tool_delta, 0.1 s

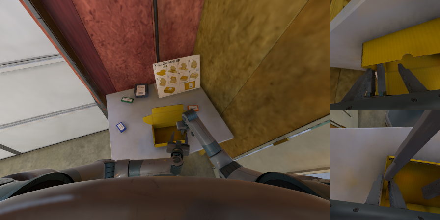R 143 862 356, 1 100 4, -99 2 -16, 19. L 103 808 318, 18 52 84, -98 6 18, 76. Base. Head 0 57. Camera 893, 0 84 54, 100 0 0

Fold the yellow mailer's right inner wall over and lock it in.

R499500502500500500540 L487504491497505505501 B500500500
